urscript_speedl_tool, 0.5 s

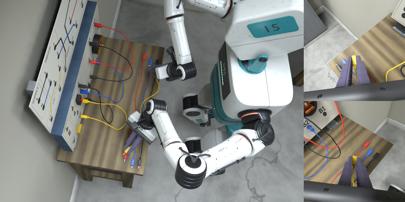R 100 1348 658, -45 79 42, 86 26 43, 12. L 6 1375 302, -38 83 -40, -73 0 68, 12. Camera 1464, 7 93 35, 100 -7 0

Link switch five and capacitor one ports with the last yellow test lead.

speedl(in_tool([-0.122, -0.093, -0.125, 0.53, -0.20, -0.41]), a=5) # right
rq_move(255) # right
speedl(in_tool([0.027, -0.030, -0.011, -0.41, -0.01, 0.61]), a=5) # left
rq_move(255) # left
